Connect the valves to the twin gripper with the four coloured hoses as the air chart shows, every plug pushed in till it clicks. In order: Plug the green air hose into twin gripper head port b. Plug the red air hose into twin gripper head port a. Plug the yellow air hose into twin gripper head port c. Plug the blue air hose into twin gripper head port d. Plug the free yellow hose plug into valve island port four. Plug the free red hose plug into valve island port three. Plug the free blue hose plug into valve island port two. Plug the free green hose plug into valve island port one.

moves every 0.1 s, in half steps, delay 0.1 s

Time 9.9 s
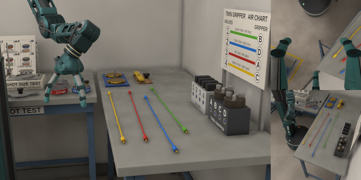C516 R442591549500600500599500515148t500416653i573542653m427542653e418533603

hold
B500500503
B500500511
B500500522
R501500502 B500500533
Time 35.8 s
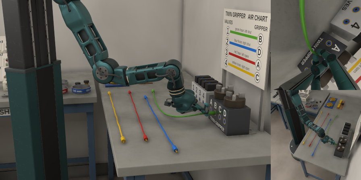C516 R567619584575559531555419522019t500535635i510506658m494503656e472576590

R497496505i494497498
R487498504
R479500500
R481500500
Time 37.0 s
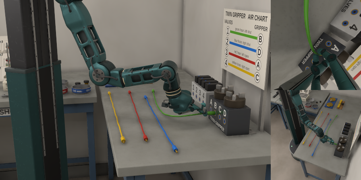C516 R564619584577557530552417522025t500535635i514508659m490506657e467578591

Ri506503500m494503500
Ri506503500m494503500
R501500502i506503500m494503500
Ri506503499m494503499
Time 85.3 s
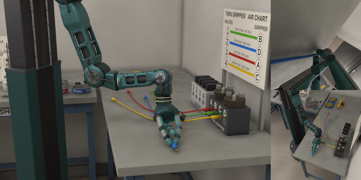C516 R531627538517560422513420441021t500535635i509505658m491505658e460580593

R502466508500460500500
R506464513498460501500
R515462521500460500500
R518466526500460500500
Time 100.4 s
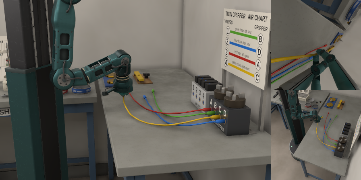C516 R487618654504561579503420561021t500535635i510506659m491505658e425584596

R565480453500538500500
R565486453500540500500
R565490453500540500500
R568492454500540500500i490494495
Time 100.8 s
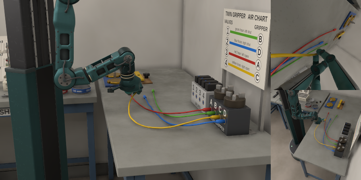C516 R501614644526560575520420557021t500535635i509505658m491505658e427584599

R568496454500540500500
R568498456500540500500
R568500456500540500500
R569504458500540500500
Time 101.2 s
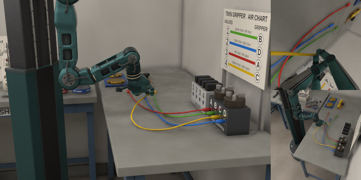C516 R516613634546560565536420549021t500535635i509505658m491505658e432584600

R571506459498540499500
R572508461498540499500
R570510462500540500500
R571512464500540500500
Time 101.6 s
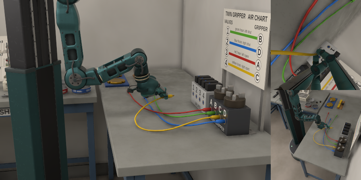C516 R531614625563560549548420537021t500535635i509505658m491505658e439584601

R567514471500540500500
R559516482500540500500
R548514492500538500500
R535510500500534500500i490494495
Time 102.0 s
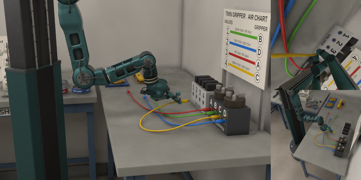C516 R545618619574560530556420522021t500535635i509505658m491505658e447584601

R524508503500528500500
R516506504500520500500
R507504502498510501500
R502500501500504500500
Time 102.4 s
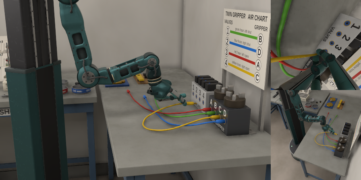C516 R549619619578561516560420511021t500535635i509505658m491505658e451583603

hold
R500500500500500500500
hold
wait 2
R506498500501500496500
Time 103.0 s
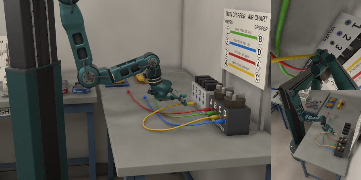C516 R550619619578561515560421511021t500535635i509505658m491505658e451583603

R513498500502500493500
R517500501502500493500
R520500502500500494500
R520500502
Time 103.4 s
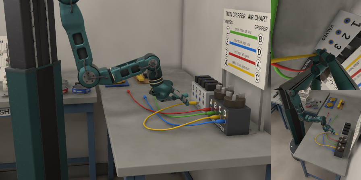C516 R552619620580557516556418510021t500535635i509505658m491505658e451583603

R518500503
R515500502
R513500502
R513500502
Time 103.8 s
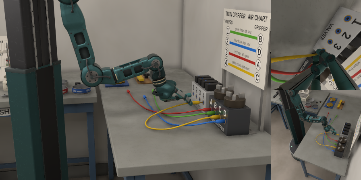C516 R556619620581556516555417511021t500535635i509505658m491505658e454582603

R516500504
R518498503
R520496502
R518496503i488493494
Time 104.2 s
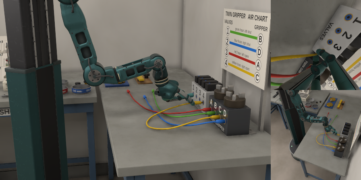C516 R558619621581557516556418511020t500535635i509505658m492505658e457582604

Ri487492493
Rm513493494
R506498500501500498500
hold
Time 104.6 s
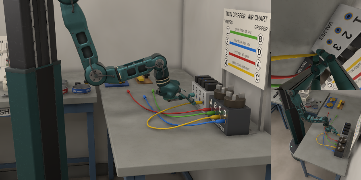C516 R559619621581557516556418511020t500535635i509505658m492505658e458581604

hold
hold
R518496503
R528494504
R535492504m513493493
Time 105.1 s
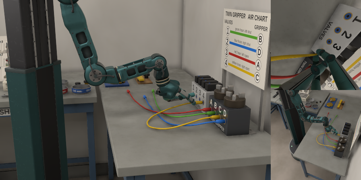C516 R560619621581557516556418510020t500535635i509505658m492505658e458581604

R539492505
R542492506
R542490506
R542488508i491495496
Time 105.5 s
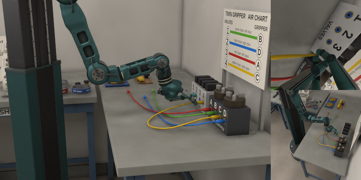C516 R561619621580558516557419511020t500535635i509505658m492505657e461580604

R542488508500500494500m510494496
R538490507
R529492506
R514494504
